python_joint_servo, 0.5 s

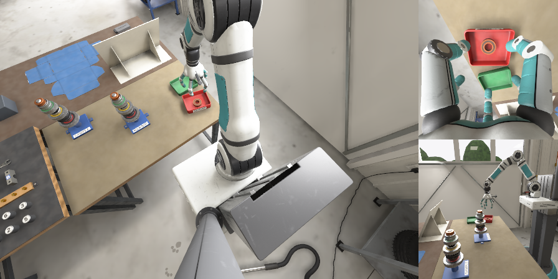R joints 12 25 111 0 43 -36, 545 -104 976, 1 0 -100, 92 40 1, 109, tips 0 -63 147, 59 -20 147, 36 50 147, -36 51 147, -59 -19 147. Torso joints 723. Base. Camera -9 155 1645, 32 -21 -92, -53 -85 0
arm.servo_j([0.213, 0.438, 1.939, 0.000, 0.755, -0.622])
arm.gripper.move(0.109)
arm.move_thumb(0.000, -0.063, 0.147)
arm.move_index(0.059, -0.020, 0.147)
arm.move_middle(0.036, 0.050, 0.147)
arm.move_ring(-0.036, 0.051, 0.147)
arm.move_little(-0.059, -0.019, 0.147)
torso.move(0.723)
base.move(0.000, 0.000, 0.000)

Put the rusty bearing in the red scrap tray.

arm.servo_j([0.214, 0.406, 1.929, 0.000, 0.801, -0.623])
arm.gripper.move(0.110)
arm.move_index(0.060, -0.020, 0.147)
arm.move_middle(0.037, 0.051, 0.147)
arm.move_ring(-0.037, 0.051, 0.147)
arm.move_little(-0.060, -0.019, 0.147)
